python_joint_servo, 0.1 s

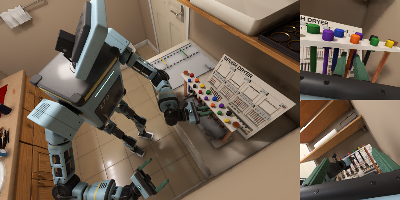R joints 29 50 -28 96 7 46 -111, 506 -249 222, 51 73 45, 86 -41 -31, 99. L joints 65 8 -62 82 -45 -91 -100, 647 124 215, 86 52 0, 52 -86 0, 18. Torso joints 475. Base. Camera 632 -272 906, -38 42 -82, 89 41 -20
right.servo_j([0.514, 0.865, -0.493, 1.668, 0.120, 0.797, -1.936])
right.gripper.move(0.099)
left.servo_j([1.142, 0.133, -1.088, 1.426, -0.780, -1.581, -1.743])
left.gripper.move(0.018)
torso.move(0.475)
base.move(0.000, 0.000, 0.000)

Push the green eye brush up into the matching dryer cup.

right.servo_j([0.513, 0.866, -0.492, 1.669, 0.120, 0.797, -1.936])
left.servo_j([1.125, 0.127, -1.100, 1.462, -0.796, -1.618, -1.757])
